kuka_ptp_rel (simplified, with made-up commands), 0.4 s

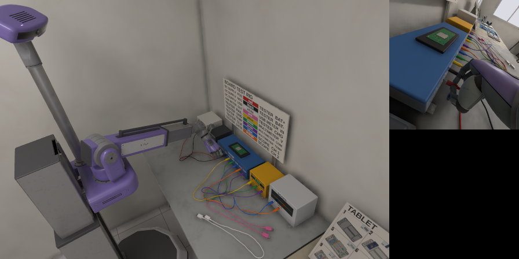R joints -15 69 174 -42 -73 130, 706 39 28, 29 -3 -96, -9 -100 0, 0, tips 18 37 105, 20 56 103, 7 33 70, -8 28 64, -17 31 56. Torso joints 697. Base. Camera 27 -977 1098, 38 73 -57, 84 -53 -12

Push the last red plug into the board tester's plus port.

PTP_REL {A1 0.02, A2 0.19, A3 6.1, A4 0.19, A5 -0.87, A6 0.55}
GRIP(0.6)
